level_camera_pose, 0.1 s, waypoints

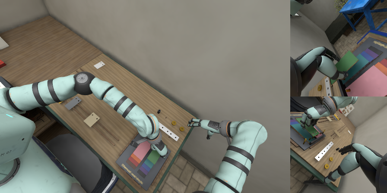R 318 574 176, 0 100 0, -79 0 61, 81, tips 13 -10 103, 18 89 104, 3 90 105. L 132 652 92, 0 100 -1, -79 1 61, 26, tips 13 -13 104, 12 -64 105, 6 -38 53. Base. Camera 1599, 10 85 51, 99 -11 0
R579643294500600500421500561081t500500500i500500500m500500500 L533663273500600499421501561026t500500500i500500500m500500500 B500500500

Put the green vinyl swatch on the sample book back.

R579643294501600500421501562081 L533670273502600500421501561011t501484497i502516497m500500501
